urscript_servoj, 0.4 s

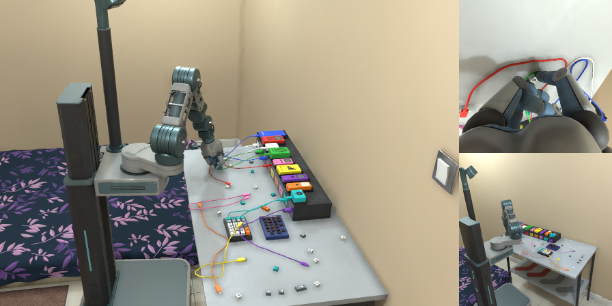R joints 37 -107 39 117 11 6 30, 393 269 21, 27 21 -94, 75 57 34, 0, tips 0 21 128, 16 0 158, 0 -19 95, -15 0 158. Torso joints 583. Base. Camera 322 -1707 1115, 6 89 -46, 100 -6 2
servoj([0.6402, -1.8613, 0.6879, 2.0501, 0.1850, 0.1042, 0.5272])
rq_move(255)
set_thumb([0.000, 0.021, 0.128])
set_index([0.016, 0.000, 0.158])
set_middle([0.000, -0.019, 0.095])
set_ring([-0.015, 0.000, 0.158])
set_torso([0.583])
set_base([0.000, 0.000, 0.0000])

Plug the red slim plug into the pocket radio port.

servoj([0.6400, -1.8610, 0.6897, 2.0493, 0.1860, 0.1041, 0.5272])
set_thumb([0.000, 0.027, 0.122])
set_index([0.007, 0.000, 0.154])
set_middle([0.000, -0.023, 0.098])
set_ring([-0.008, 0.000, 0.155])
set_base([0.000, 0.000, -0.0005])
